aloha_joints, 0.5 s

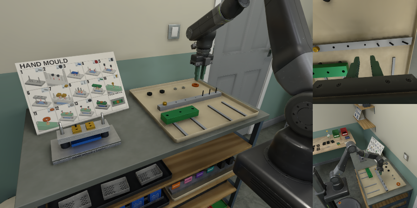R joints 0 45 75 1 60 -1, 614 -68 150, 0 1 -100, 1 -100 -1, 26. Torso joints 539. Base. Camera -113 575 499, 77 -42 -48, -46 -89 3
[0.008, 0.783, 1.316, 0.009, 1.045, -0.019, 0.23, 0.539, 0.000, 0.000, 0.000]

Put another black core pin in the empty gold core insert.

[0.095, 0.884, 1.289, 0.004, 0.969, -0.103, 0.24, 0.539, 0.000, 0.000, 0.000]
